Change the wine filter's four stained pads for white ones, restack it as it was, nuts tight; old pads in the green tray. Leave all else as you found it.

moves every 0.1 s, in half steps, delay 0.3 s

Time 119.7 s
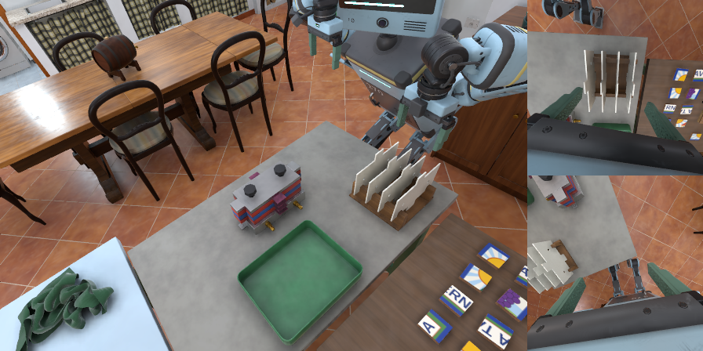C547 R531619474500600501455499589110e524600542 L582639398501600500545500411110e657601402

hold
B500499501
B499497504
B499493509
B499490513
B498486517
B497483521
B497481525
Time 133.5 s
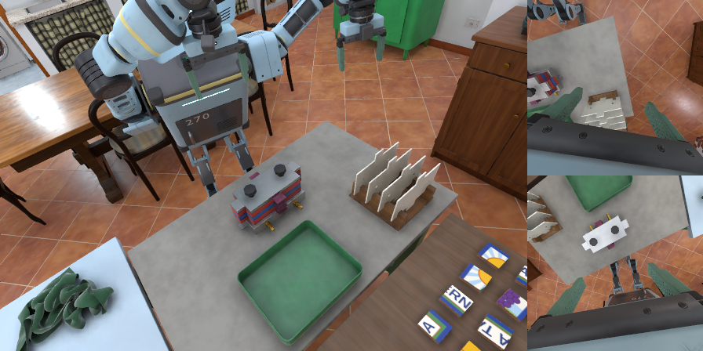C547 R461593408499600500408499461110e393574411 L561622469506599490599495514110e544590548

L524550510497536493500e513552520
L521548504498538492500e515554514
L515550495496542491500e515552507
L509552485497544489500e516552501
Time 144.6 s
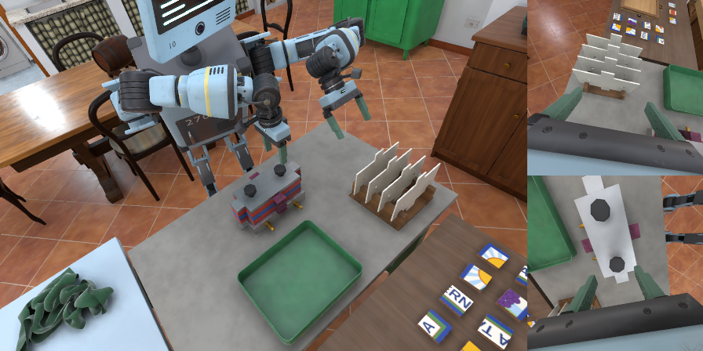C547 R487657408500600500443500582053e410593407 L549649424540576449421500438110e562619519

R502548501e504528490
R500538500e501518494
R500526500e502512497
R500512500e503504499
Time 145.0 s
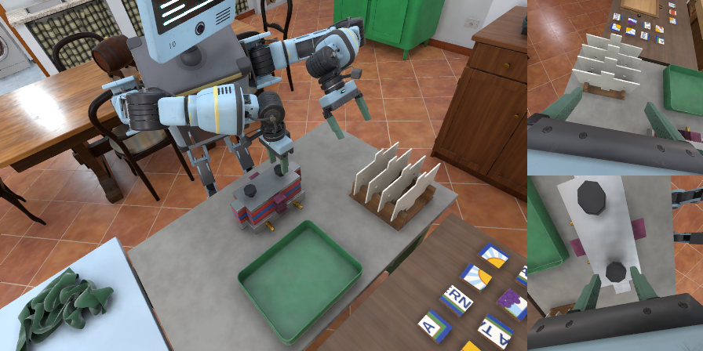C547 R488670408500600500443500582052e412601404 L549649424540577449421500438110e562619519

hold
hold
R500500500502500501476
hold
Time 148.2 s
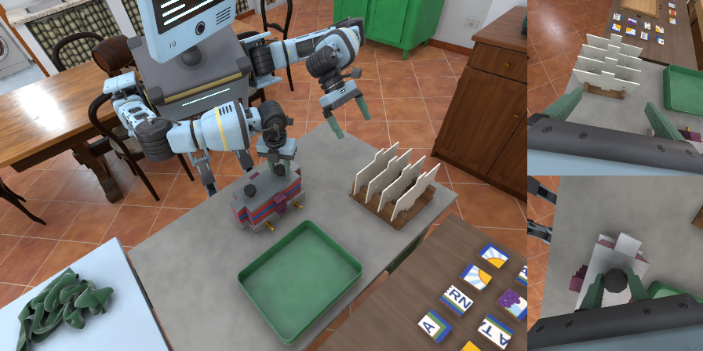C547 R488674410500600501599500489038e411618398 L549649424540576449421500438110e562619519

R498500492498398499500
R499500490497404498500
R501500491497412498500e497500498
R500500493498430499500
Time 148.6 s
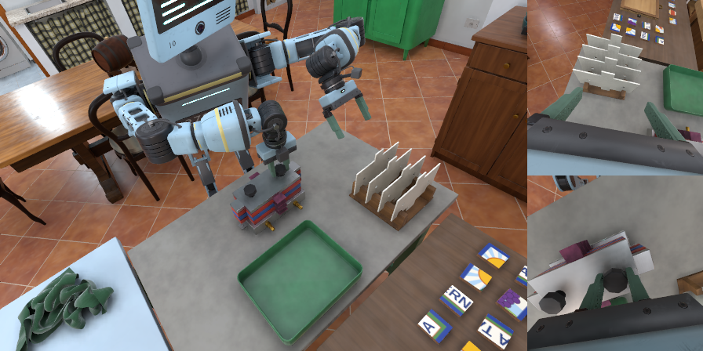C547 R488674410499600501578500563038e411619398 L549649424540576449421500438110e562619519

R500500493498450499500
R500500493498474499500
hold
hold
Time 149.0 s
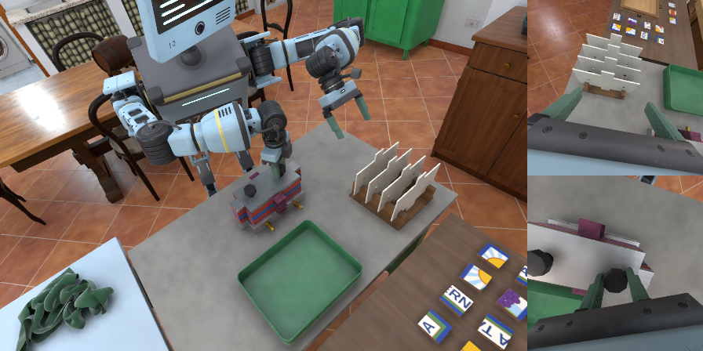C547 R488674409500600501534500594038e411620398 L549649424540576449421500438110e562619519

R501500498500500500500
hold
hold
hold
R500500500500500500500
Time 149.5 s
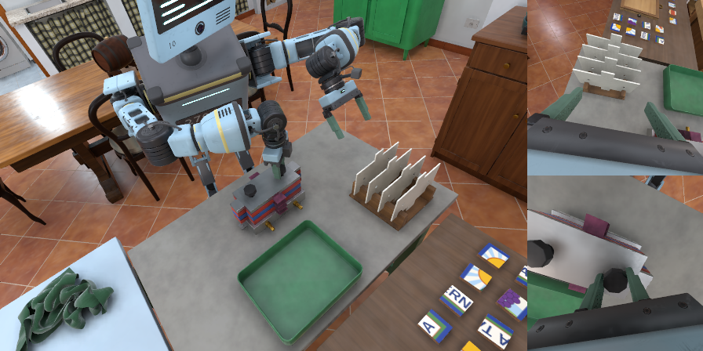C547 R488674409500600501530500595038e411620398 L549649424540576449421500438110e562619519

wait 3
R501500498500504500514
R500500496500522500500
R501500494498540499500
R500500496500562500500
R500500500500580500500e497492501
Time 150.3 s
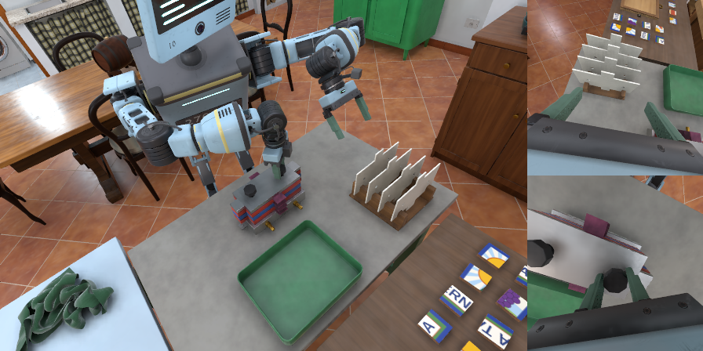C547 R488674409500600500533500594048e411620398 L549649424540577449421500438110e562619519

R499500502500592500500
R500500500500600500500
R500500500501604498500e498494499
R502500501500606500500
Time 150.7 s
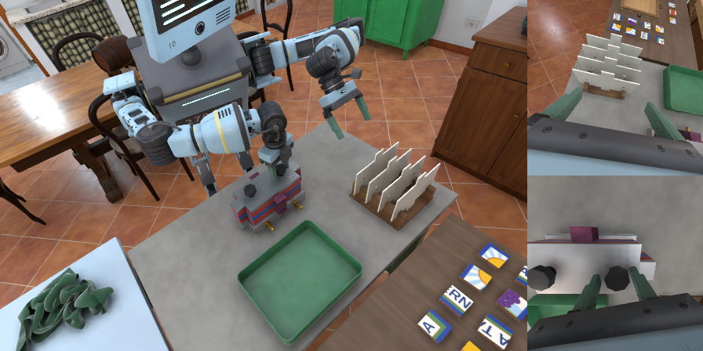C547 R488674409500600500575500566052e411619398 L549649424540576449421500438110e562619520

R500498500502606501500e501488503
R500500500502604501500
R500500500500604500500
R500502500500606500500e497492501
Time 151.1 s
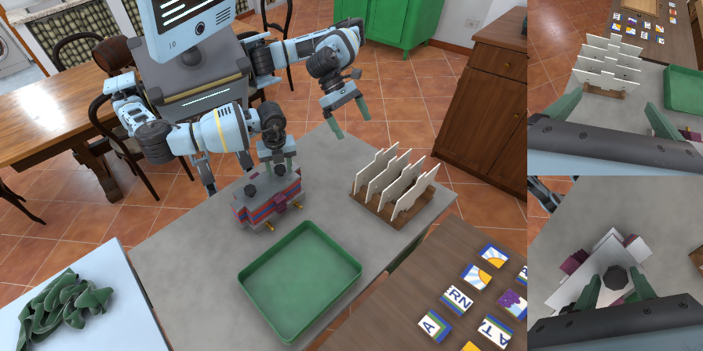C547 R488674409500600500600500493052e411618398 L549649424540577449421500438110e562619520

R500500500500606500500
R500498500500604500500
R499500502500606500500e499488502
R500500500502606501500
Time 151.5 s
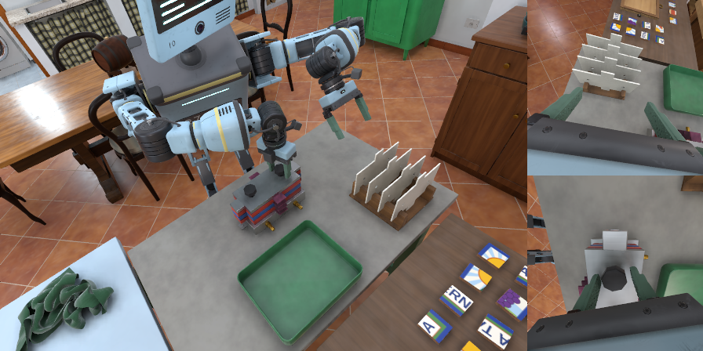C547 R488674408500600500565500424052e411616398 L549649424540577449421500438110e562619520

R500500500502606501500e501488503
R500500500500604500500
R500500500500604500500e498486503
R500500500501606498500
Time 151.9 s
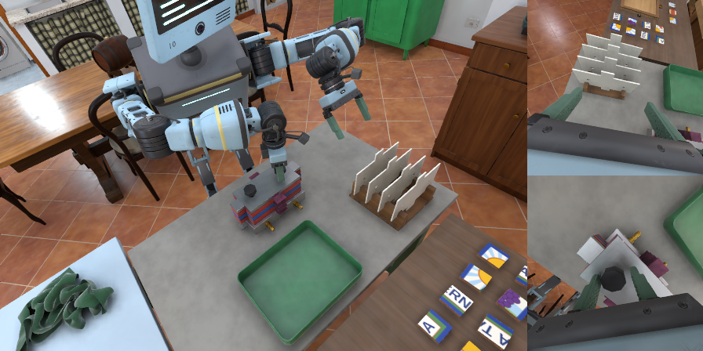C547 R488674409500600500491500400052e411614399 L549649424540576449421500438110e562619520

R500498500500606500500
R500500500500606500500e500486504
R502500501500604500500
R500500500502604501500e500482507
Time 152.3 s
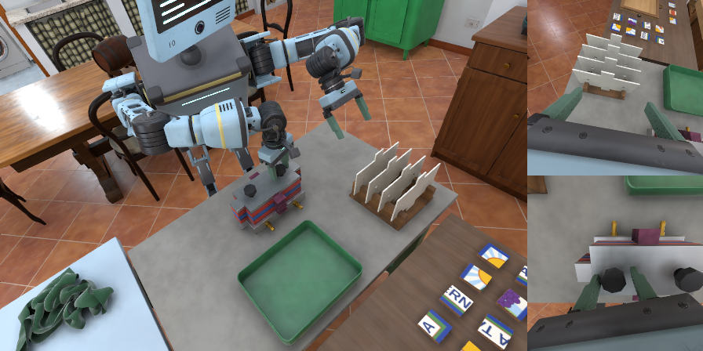C547 R488674408500600500422500437052e411612399 L549649424540577449421500438110e562619520

R500500500502606501500
R500500500500604500500
R500500500500598500500e499482506
R500500500500588500476
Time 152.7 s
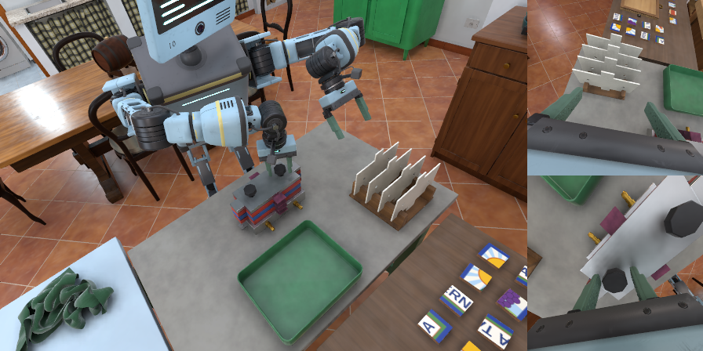C547 R488674408500600500401500511052e412608401 L549649424540577449421500438110e562620519

R500500500500570500500
R499502502500546500500
R501500498498508499500
R501500498498470499500
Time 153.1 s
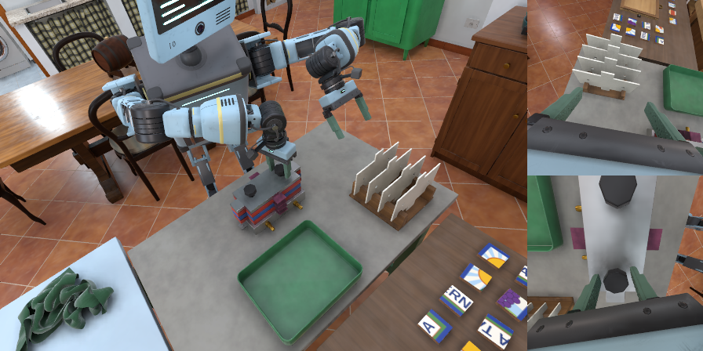C547 R488674408500600500431500572044e412605402 L549649424540577449421500438110e562619519

R501500498498438499500e498506496
R501500498498416499500
R501500498499402497500
R500500500499394497500e495512492
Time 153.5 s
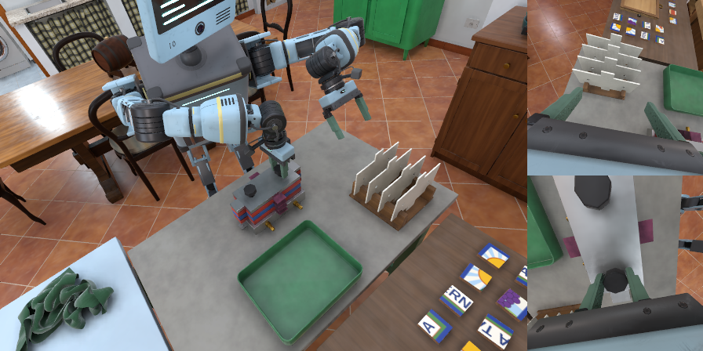C547 R488674409500600500428499570038e412606402 L549649424540577449421500438110e562619520

R500500500499392497500
R498500499499392497500
R498500499499390497500e497512493
R498500499499390497500
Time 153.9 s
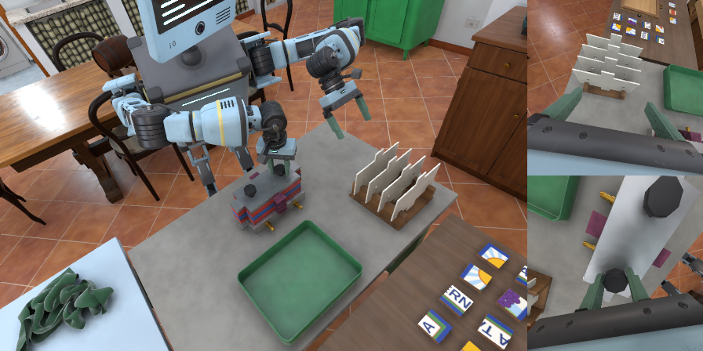C547 R488674409499600501400499503038e412609400 L549649424540577449421500438110e562619520

R496500500499390497500
R496500500501390498500e494514491
R494500499500390500500
R495500497500390500500e496508495
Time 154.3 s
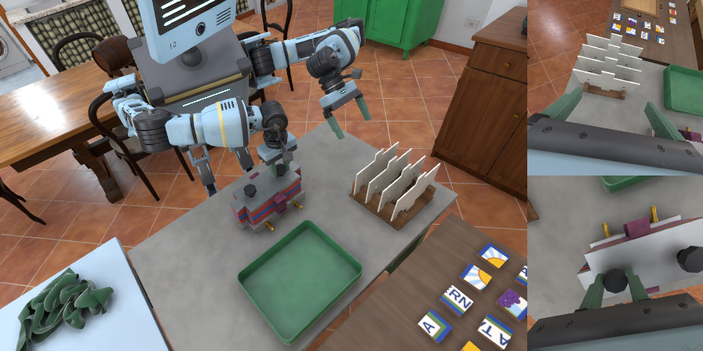C547 R488674409500600500430499428038e411613399 L549649424540576449421500438110e562620520

R493500496502392501500
R493500496502392501500
R494500494499390502500e499508497
R494500494499390502500e498502499
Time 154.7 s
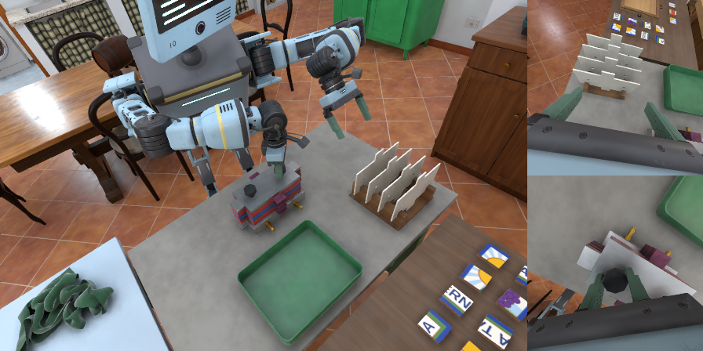C547 R488674409501600500506500400038e411615398 L549649424540577449421500438110e562619520

R494500494499392502500e497504498
R495500492499392502500e497508498
R495500492497390501500e499510497
R496500491497392501500e497504498
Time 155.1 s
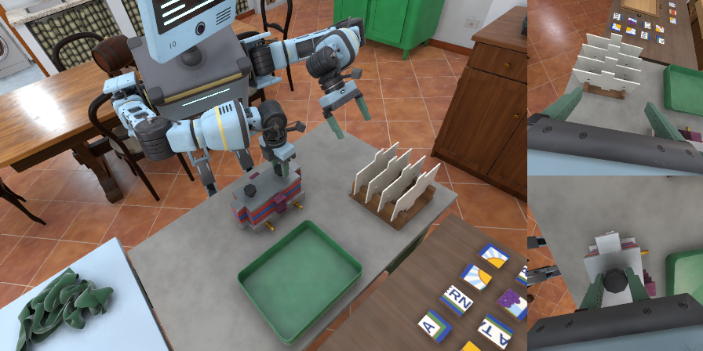C547 R488674410501600501578500437038e411617398 L549649424540576449421500438110e562619520

R496500491497392501500e497504498
R496500491498390499500e499506497
R499500490498392499500e497506498
R499500490497394498500e495504497
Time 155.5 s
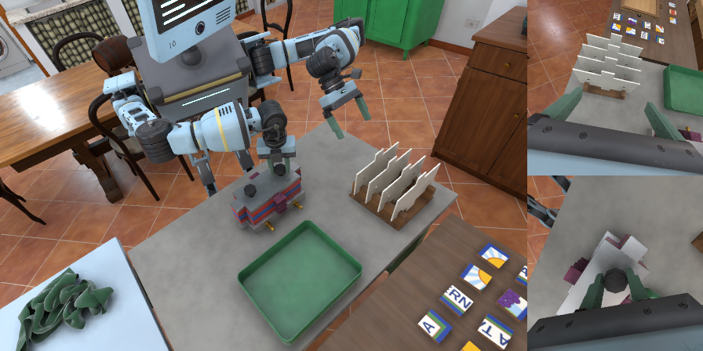C547 R488674410500600501599500514038e411619398 L549649424540576449421500438110e562619519

R501500491497398498500e497502498
R501500491498408499500
R500500493498428499500
R501500494498448499500
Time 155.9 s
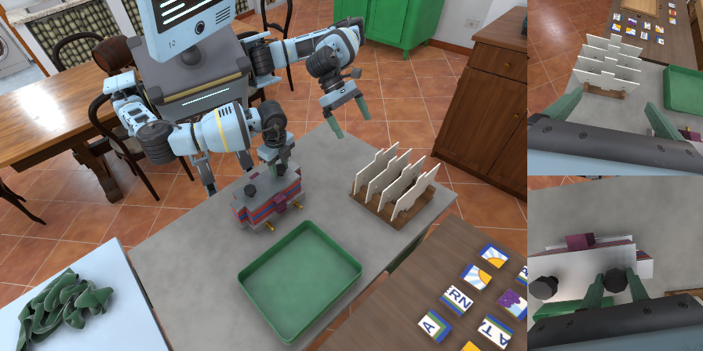C547 R488674410500600501557500582038e411620398 L549649424540576449421500438110e562619520

R501500494498472499500
hold
R501500494
hold
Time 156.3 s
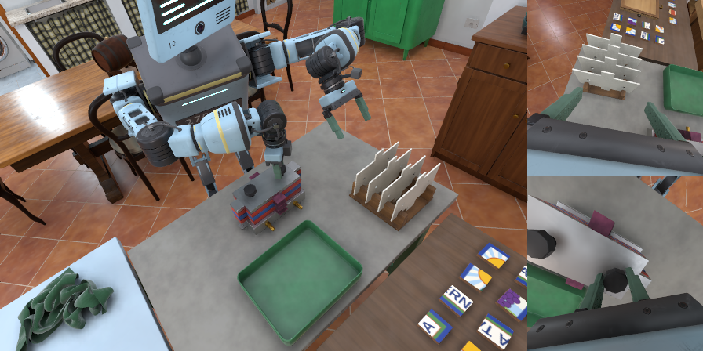C547 R487674409500600500512500599038e411621397 L549649424540576449421500438110e562619519

R501500498500500500500
hold
hold
hold
R500500500500500500500
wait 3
R501500498500504500514
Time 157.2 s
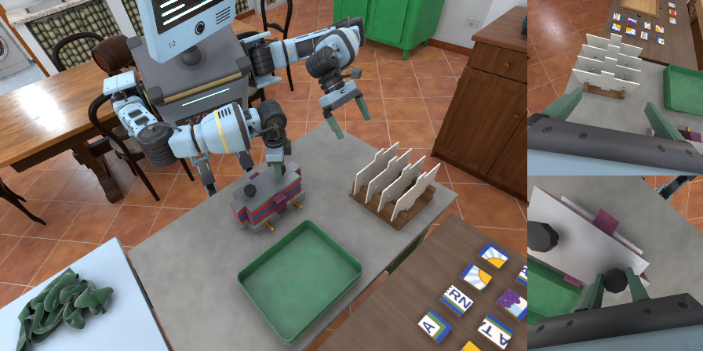C547 R487674409500600500510500600038e411621397 L549649424540577449421500438110e562619519

R502500497500522500500
R500500496498542499500
R499500497500564500500
R501500498501584498500e498496499
R500500500500598500500
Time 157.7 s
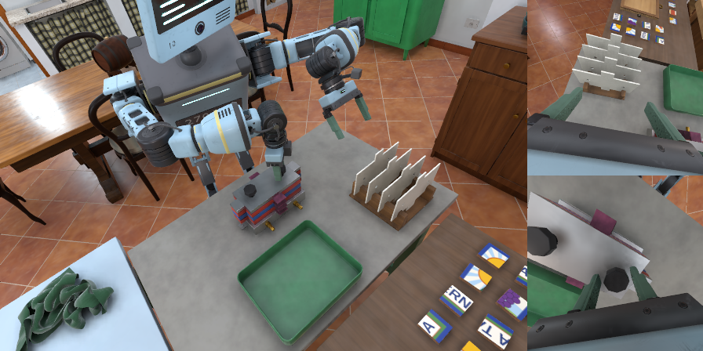C547 R488674409500600500526500597052e411621397 L549649424540577449421500438110e562619520

R500500500500606500500e502494501
R500500500500608500500
R500500500500610500500e497492501
R500500500502610501500
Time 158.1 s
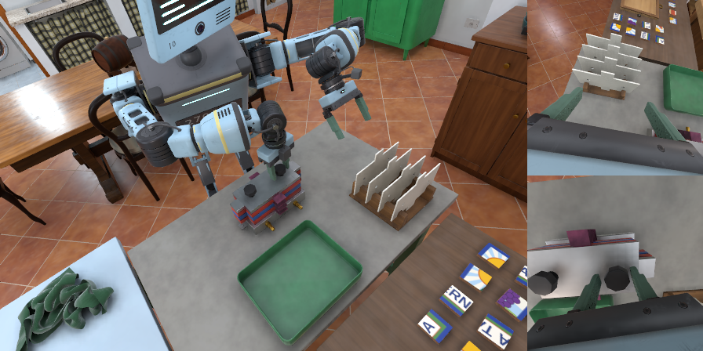C547 R488674409500600500582500557052e411620397 L549649424540577449421500438110e562619519

R500500500502610501500e499490502
R499500502500608500500
R500498500500608500500
R500500500500610500500e499490502
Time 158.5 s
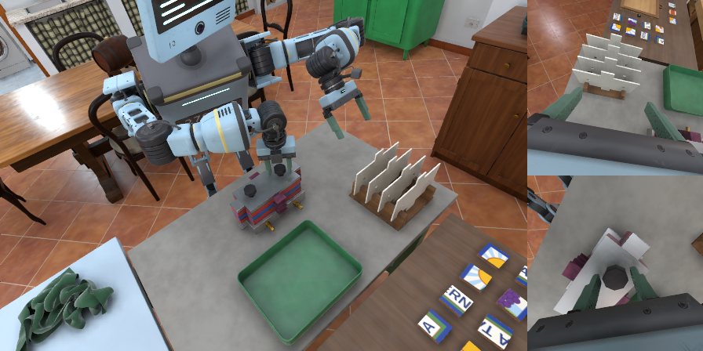C547 R488674408500600501597500477052e411619398 L549649424540577449421500438110e562619520

R500502500500610500500
R500500500500608500500
R500500500503610499500e502490501
R500500500501610498500
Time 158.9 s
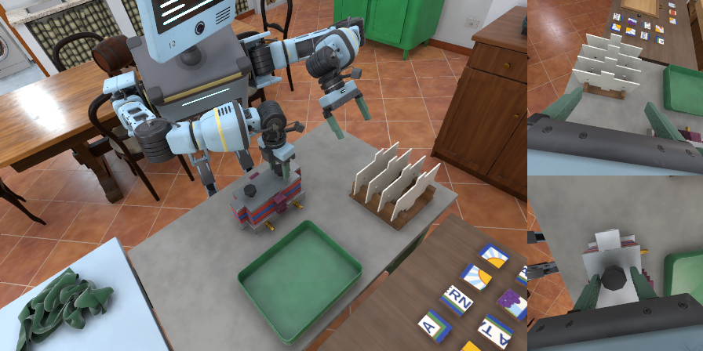C547 R488674408500600500550500413052e411617398 L549649424540576449421500438110e562619520

R500500500500610500500
R500498500502608501500e502486504
R500500500502608501500
R500500500500610500500
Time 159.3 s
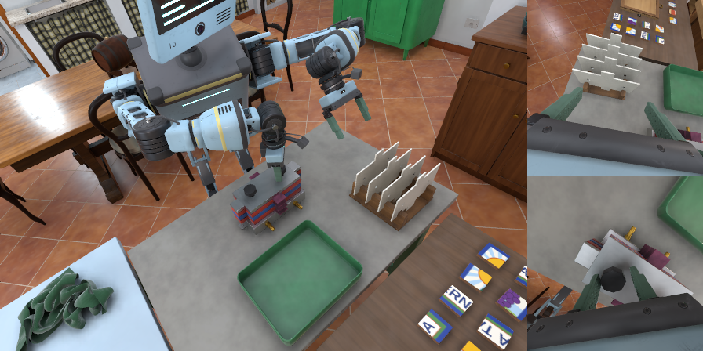C547 R488674409500600500469500405052e411615398 L549649424540576449421500438110e562619519

R500502500500610500500e502490504
R500500500500610500500
R499500502500610500500e500484504
R500500500500610500500
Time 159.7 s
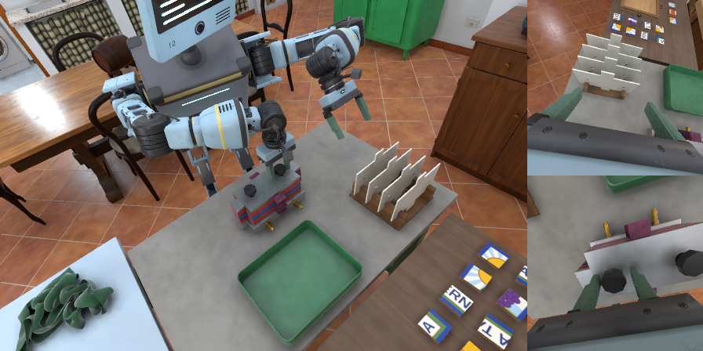C547 R488674408500600500410500457052e411613399 L549649424540577449421500438110e562619520

R500500500503608499500
R500498500501602498500e500482504
R500500500500590500476
R502500501500572500500
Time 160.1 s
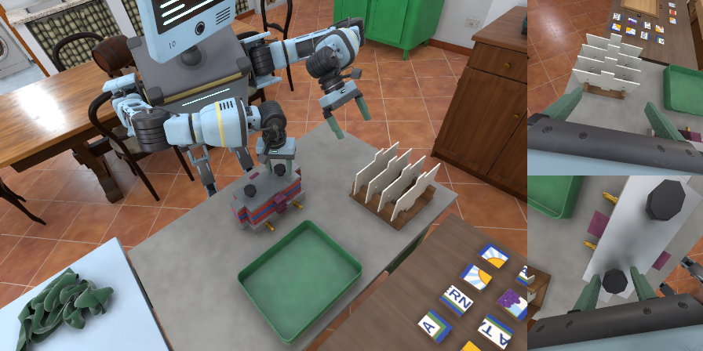C547 R488674409500600500408500538052e411610400 L549649424540577449421500438110e562619520

R500500500500548500500
R501498498500508500500
R501498498500470500500
R501498498500438500500e497504498
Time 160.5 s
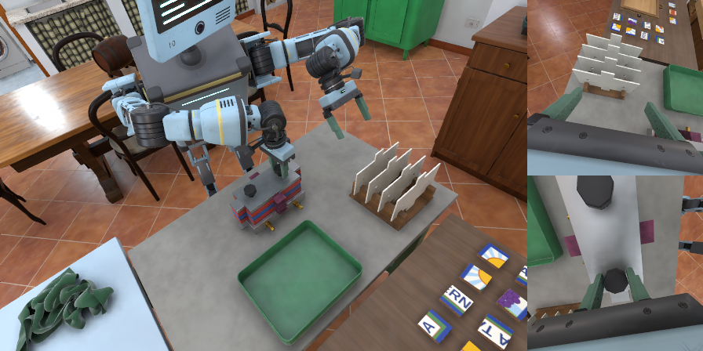C547 R488674409500600500441500580038e411608401 L549649424540577449421500438110e562619520

R501498498500416500500
R501498498500402500500
R500498500498394499500e499514494
R498498499498392499500
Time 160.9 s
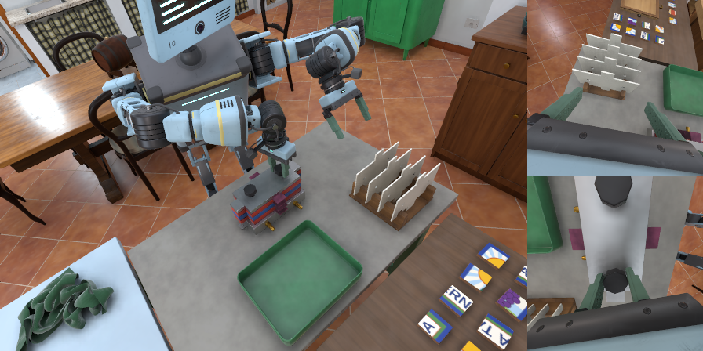C547 R488674409500600500414500551038e411609400 L549649424540576449421500438110e562619520

R498498499500390500500e498510496
R498498499500390500500
R497498498500390500500e496510495
R497498498500390500500
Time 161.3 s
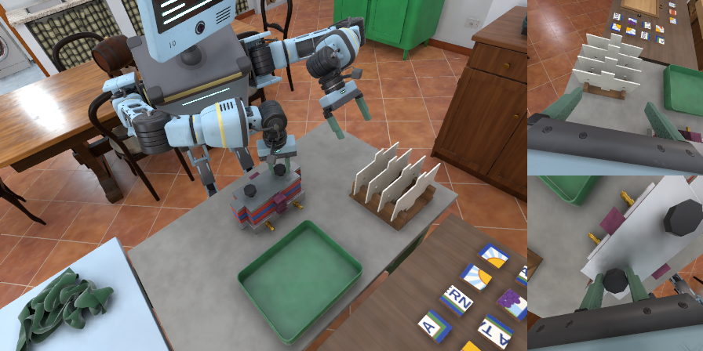C547 R488674409500600500404500472038e411612399 L549649424540577449421500438110e562619520

R497498498500390500500e498510496
R495498497500392500500
R495498497500392500500e493504496
R493498496500390500500
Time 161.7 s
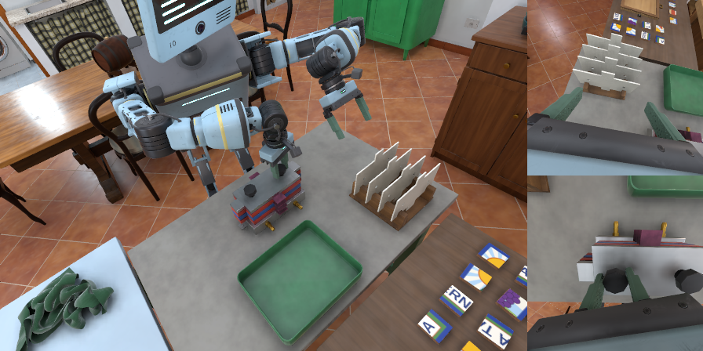C547 R488674409500600500456500410038e411615399 L549649424540577449421500438110e562619520

R493498496500390500500
R494498494500392500500e498510496
R494498494497392501500e497502498
R495498492497392501500e498502499
